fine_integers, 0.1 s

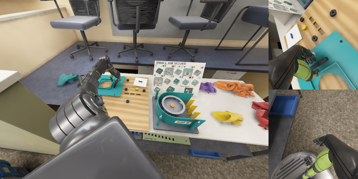R 140 -259 501, 16 70 -69, 55 -65 -53, 96, tips 15 -12 123, 21 106 124, 4 106 125, -13 107 122, -28 104 102. L 344 687 846, -15 28 -95, -67 67 31, 26, tips 15 -26 124, 21 -67 125, 4 -67 125, -13 -68 121, -27 -70 109. Base. Head 50 47. Camera 70 64 1424, 44 53 -73, 77 -64 0
14032,-25932,50088,-23098,-6108,-4751,9600,1499,-1209,12305,2109,10571,12422,397,10638,12530,-1252,10677,12160,-2814,10442,10219,34380,68750,84592,11548,-28395,-5002,2595,1500,-2625,12443,2131,-6739,12524,385,-6700,12506,-1258,-6766,12140,-2737,-6976,10912,0,0,0,8774,8129

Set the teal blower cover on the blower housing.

14058,-25933,50061,-23099,-6105,-4745,9600,1492,-1200,12307,2112,10562,12425,393,10631,12533,-1256,10666,12164,-2816,10434,10224,34859,68842,82573,11399,-28407,-5102,2583,1489,-2630,12445,2129,-6696,12531,381,-6764,12510,-1262,-6807,12146,-2729,-7010,10906,10,-18,-3,8768,8128
